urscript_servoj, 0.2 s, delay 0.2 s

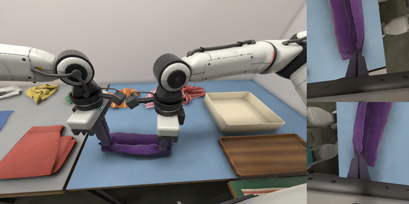R joints 104 36 -95 124 107 -85 14, 315 -100 66, -9 3 -100, 95 -29 -9, 2. L joints 120 24 -115 108 -62 75 -34, 380 84 69, -9 3 -100, -95 30 9, 2. Torso joints 211. Base. Head -15 42. Camera 151 -22 427, 72 -19 -67, -26 -97 0
servoj([1.8193, 0.6246, -1.6576, 2.1669, 1.8616, -1.4829, 0.2493]) # right
rq_move(251) # right
servoj([2.0895, 0.4113, -2.0018, 1.8776, -1.0825, 1.3055, -0.6012]) # left
rq_move(250) # left
set_torso([0.211])
set_base([0.000, 0.000, 0.0000])
set_head([-0.2632, 0.7321])

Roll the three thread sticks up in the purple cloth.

servoj([1.7966, 0.6431, -1.6566, 2.0496, 1.8836, -1.5165, 0.1181]) # right
rq_move(248) # right
servoj([2.0551, 0.3355, -2.0105, 1.7107, -1.0389, 1.3561, -0.6940]) # left
rq_move(248) # left
set_torso([0.210])
set_base([0.000, 0.000, 0.0004])
set_head([-0.2643, 0.7322])
